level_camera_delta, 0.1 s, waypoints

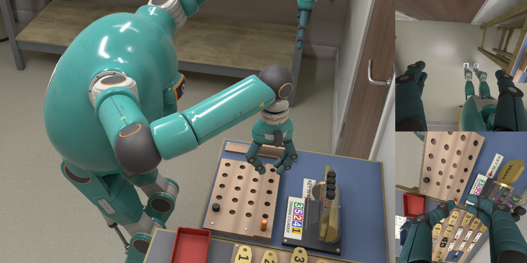R 169 820 838, 5 100 0, 98 -5 18, 21, tips 0 -20 146, 12 18 146, -12 18 146. L 315 770 1367, 0 100 0, -22 0 -98, 126, tips 0 75 145, 12 -74 147, -12 -74 147. Base. Camera 974, 0 65 76, 100 0 0

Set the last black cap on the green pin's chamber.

R453522499501500499501t500500500i500500500m500500500 L500501500 B500500500
